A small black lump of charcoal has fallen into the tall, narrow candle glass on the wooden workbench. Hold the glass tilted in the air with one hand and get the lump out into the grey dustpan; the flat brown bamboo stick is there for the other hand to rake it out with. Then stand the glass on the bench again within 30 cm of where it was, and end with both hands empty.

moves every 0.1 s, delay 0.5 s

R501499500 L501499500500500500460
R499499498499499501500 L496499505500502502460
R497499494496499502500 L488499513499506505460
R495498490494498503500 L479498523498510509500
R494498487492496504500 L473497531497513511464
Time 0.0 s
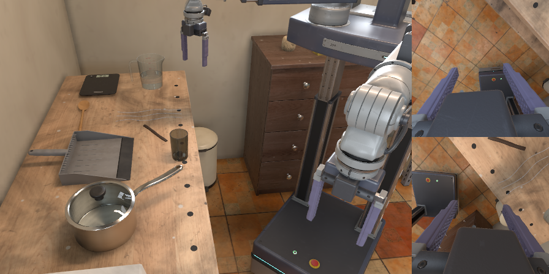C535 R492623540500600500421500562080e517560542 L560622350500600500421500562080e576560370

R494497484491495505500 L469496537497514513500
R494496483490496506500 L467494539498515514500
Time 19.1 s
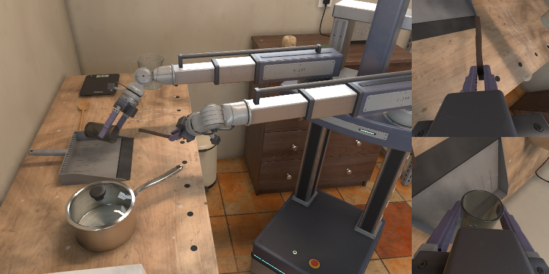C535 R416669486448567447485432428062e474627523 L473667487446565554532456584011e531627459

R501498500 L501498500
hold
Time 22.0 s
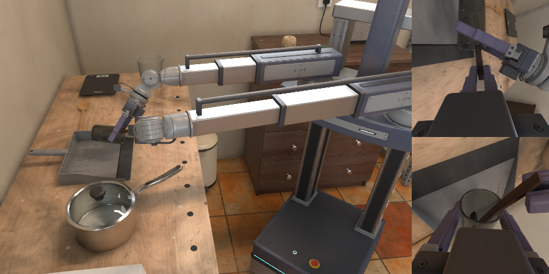C535 R422672488448572454499446416061e479626521 L443660485462552576498417556011e491626444

hold
hold
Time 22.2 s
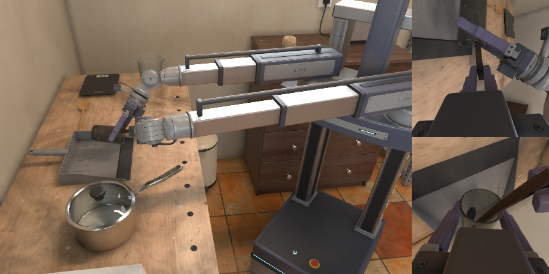C535 R422672488448572454499446416061e479626521 L444659484462552577495416554011e492626443

hold
R501497500500500501500 L501497502503497496500
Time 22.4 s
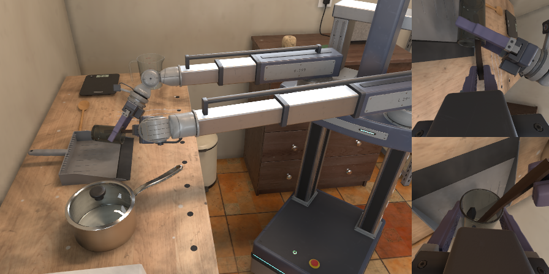C535 R422672488448572454499446416061e479626521 L445660485457553573502419559011e496626446

L500495505507494493500
L498494506509493491500
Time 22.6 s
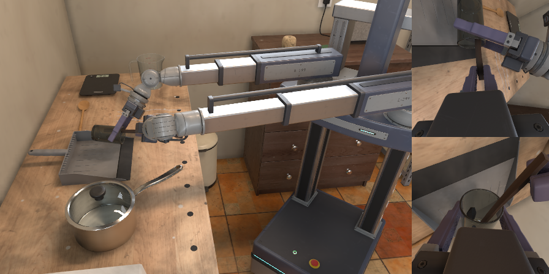C535 R422672488448572454499446416061e479626521 L445661485453554570508424564011e499626448

R501497500500500502500 L497495504509494490500
R501496500 L496495501509497489500
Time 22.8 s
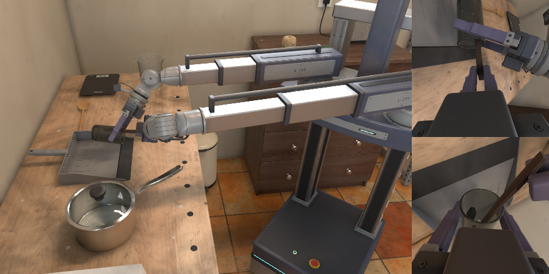C535 R422672488448572454499446416061e479626521 L445661485453554570509424565011e499626448

L495495500509498488500
R501497500500500501500 L495494499509499489500
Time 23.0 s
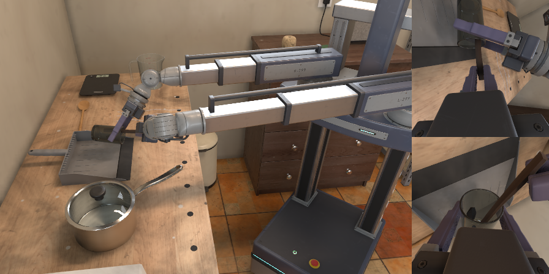C535 R422672488447572454499446416061e479626521 L445661485453554570507423564011e499626448

R500497500501500501500 L497495500507499490500
R497497499501500502500 L498496500504498494500
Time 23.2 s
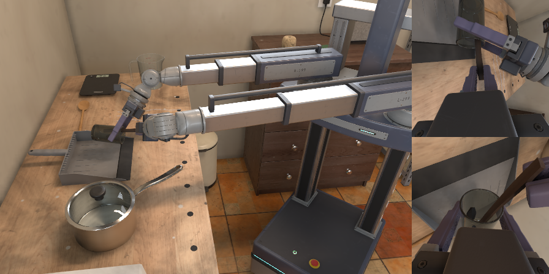C535 R422672488447572454499446416061e480626521 L445660487453553571499419559011e499626449

R492496499 L498497500502497498500
R485496499 L496498501500496500500
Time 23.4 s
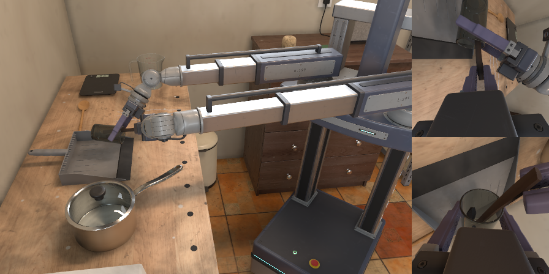C535 R422671488446571454500446416061e480626521 L444659487455552572491416554011e497626448

R479496499500500501500 L492499502500494500500
R472497498500500501500 L487499504499492500500
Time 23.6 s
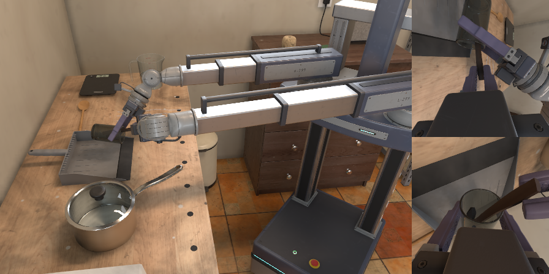C535 R422671488446571454500446416061e480626521 L443659487457551575485415550011e493626446

R468497498 L482499505499490500500
R465497498500500501500 L480499506499489500500
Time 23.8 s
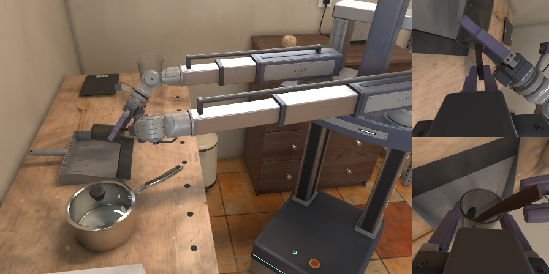C535 R421671488446571455500446416061e480626521 L442658487460550577480413546011e491626445

R465497498 L479500507499488500500
R466497498 L481499506499489500500
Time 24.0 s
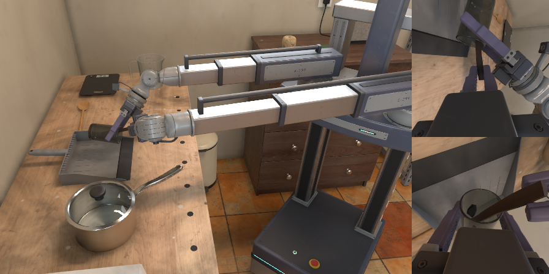C535 R418671487445570455501446416061e478626521 L441658487458550576478413544011e492626446

R469497498 L483499504499491500500
R474497498 L488499503499493500500
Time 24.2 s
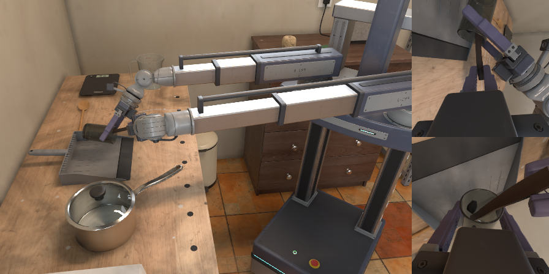C535 R413671487445570455501446416061e473626520 L438658488454550574475413543011e492626448

R481497499 L495500501499495500500
R488497500 L505500499498497500500
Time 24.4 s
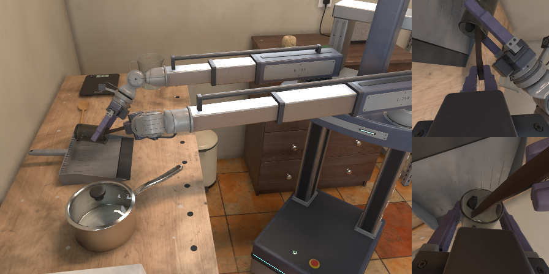C535 R406671486444570455502446416061e465626520 L434658489449550570472414542011e491626451

R494497500 L513499498
R498497500 L520498498
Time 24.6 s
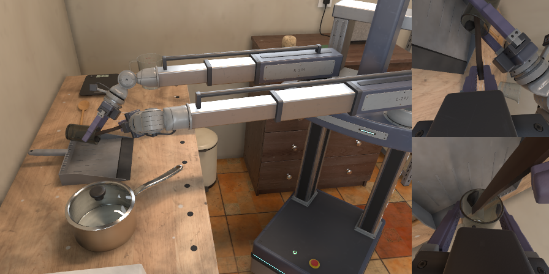C535 R399671486444570455502446416061e459626519 L430659490444551565468414540011e490626455

L522498497
L516498498
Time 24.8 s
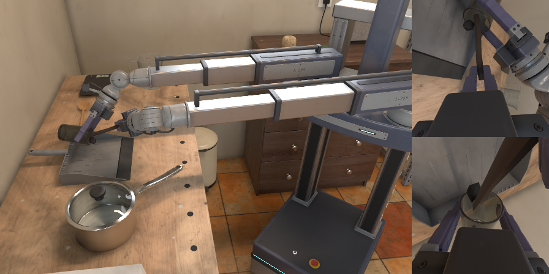C535 R394671485444570455502446416061e453626518 L427659490441551563467414539011e489626457

L508498499
hold
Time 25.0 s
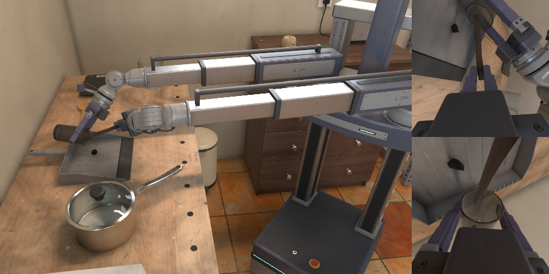C535 R390671485444570455502446416061e450626518 L427660491439552560465415539011e490626458

hold
R506495504497503499500 L507500497497502501500
